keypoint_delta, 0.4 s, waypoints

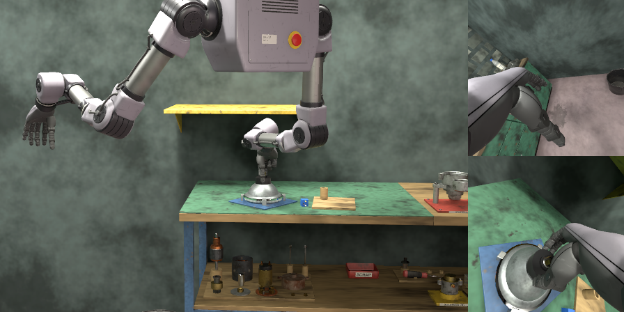R 112 434 2325, 2 100 -1, 6 1 100, 50, tips 14 8 124, 23 74 125, 5 74 124, -12 43 56, -28 40 51. L -612 258 1985, 0 100 0, 57 0 -82, 96, tips 15 12 123, 26 -105 124, 5 -106 125, -16 -106 122, -40 -102 103. Base. Camera 530, 0 15 99, 100 0 0

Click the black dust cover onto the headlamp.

R500508498503499514501499484t507559478i498472491m500476491r500500500l500500500 L500499499 B500500500
